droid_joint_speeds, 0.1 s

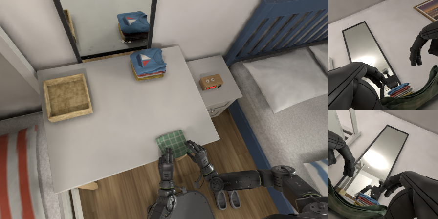R joints 20 33 -81 104 -86 -66 122, 444 -28 844, 86 32 -41, 44 -1 90, 48, tips 13 9 104, 20 71 106, 5 69 105, -9 34 55, -18 32 50. L joints -6 30 -46 106 -109 -38 134, 445 66 842, 83 -36 -41, -44 1 -90, 50, tips 13 -7 105, 20 -68 106, 5 -70 105, -8 -34 56, -18 -33 50. Torso joints 722. Base. Camera 339 274 1748, 32 -27 -91, -35 -93 15

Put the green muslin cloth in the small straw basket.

[-0.01, -0.01, -0.01, -0.02, -0.03, -0.01, 0.02, 0.50, 0.000, 0.011, 0.000, 0.000, -0.017, 0.000, 0.000, 0.000, 0.000, 0.000, 0.000, 0.000, 0.000, 0.000, 0.000, 0.00, 0.00, -0.03, -0.04, -0.04, -0.04, 0.05, 0.46, 0.000, 0.000, 0.000, 0.000, 0.019, -0.001, 0.000, 0.014, 0.000, 0.000, 0.000, 0.000, 0.000, 0.000, 0.000, 0.000, 0.000, 0.000, 0.00]
